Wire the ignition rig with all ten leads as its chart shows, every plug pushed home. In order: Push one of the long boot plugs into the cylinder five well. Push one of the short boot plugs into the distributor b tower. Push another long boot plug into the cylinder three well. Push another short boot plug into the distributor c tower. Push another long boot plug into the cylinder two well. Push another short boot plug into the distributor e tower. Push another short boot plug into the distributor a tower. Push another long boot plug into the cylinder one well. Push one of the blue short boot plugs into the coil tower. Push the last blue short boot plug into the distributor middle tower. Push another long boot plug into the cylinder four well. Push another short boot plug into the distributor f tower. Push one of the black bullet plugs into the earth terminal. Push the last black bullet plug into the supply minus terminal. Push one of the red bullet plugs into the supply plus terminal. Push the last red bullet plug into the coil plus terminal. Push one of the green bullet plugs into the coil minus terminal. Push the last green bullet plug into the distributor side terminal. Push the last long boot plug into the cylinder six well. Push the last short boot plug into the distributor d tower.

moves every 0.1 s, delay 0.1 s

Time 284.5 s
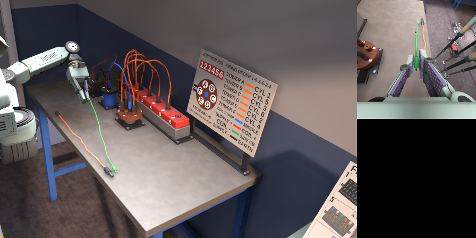C530 R410692624543553427417490444012e343669590

R534499526488490479500e527527512
R536499528492483482500e511525504
R534499527496477486500
R526498522498473493500
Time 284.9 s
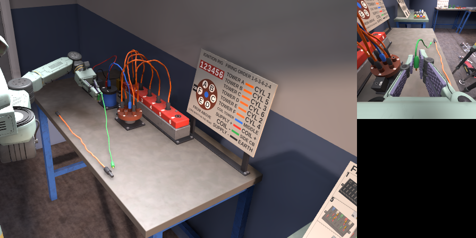C530 R423691635566528430427503432012e349678593

R517497517499471497500
R510499513499471499500
R505499510499472500500
R503500507498472500500e452498472
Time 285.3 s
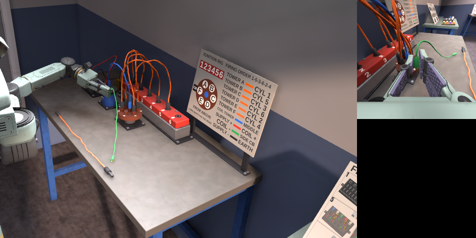C530 R430691642589523460458504409012e331680585

R501500506498472499500e453495470
R500500505499472499500e460494470
R499501504499473500500
R498499503499474499500
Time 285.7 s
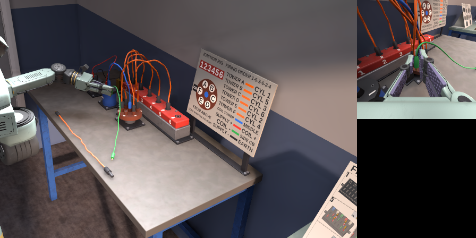C530 R430691645598522497496502400012e315677573

R498500502500473499500
R498500502500473499500
R499499502501475499500
R498500502502476499500
